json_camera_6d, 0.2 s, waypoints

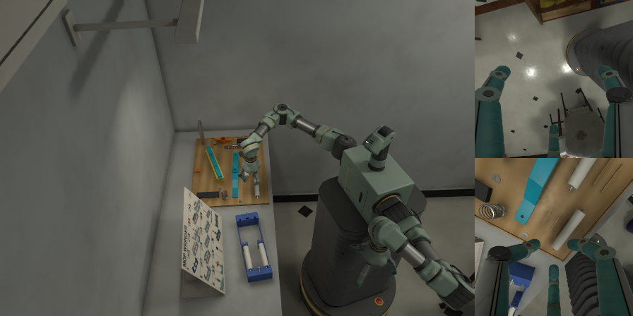R 74 111 2006, 6 71 70, 100 -8 0, 50, tips 0 -33 147, 29 17 147, -29 16 146. L 481 398 1394, 6 70 71, -31 -66 68, 142, tips 0 82 147, 71 -41 147, -71 -41 147. Base. Camera 1624, -6 -70 -71
{"right": {"position": [0.074, 0.111, 2.006], "rotation": [-0.059, -0.700, 0.712, 0.997, -0.081, 0.003], "gripper": 0.050, "thumb": [0.000, -0.033, 0.147], "index": [0.029, 0.017, 0.147], "middle": [-0.029, 0.016, 0.146]}, "left": {"position": [0.481, 0.398, 1.394], "rotation": [-0.949, 0.260, -0.180, -0.311, -0.662, 0.682], "gripper": 0.142, "thumb": [0.000, 0.082, 0.147], "index": [0.071, -0.041, 0.147], "middle": [-0.071, -0.041, 0.147]}, "base": [0.000, 0.000, 0.000]}

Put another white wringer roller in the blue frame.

{"right": {"position": [0.065, 0.069, 2.069], "rotation": [-0.040, -0.703, 0.710, 0.998, -0.067, -0.011], "gripper": 0.050, "thumb": [0.000, -0.033, 0.147], "index": [0.028, 0.017, 0.147], "middle": [-0.028, 0.016, 0.146]}, "left": {"position": [0.480, 0.398, 1.394], "rotation": [-0.949, 0.259, -0.180, -0.310, -0.662, 0.682], "gripper": 0.142, "thumb": [0.000, 0.082, 0.147], "index": [0.071, -0.041, 0.147], "middle": [-0.071, -0.041, 0.147]}, "base": [0.000, 0.000, 0.000]}
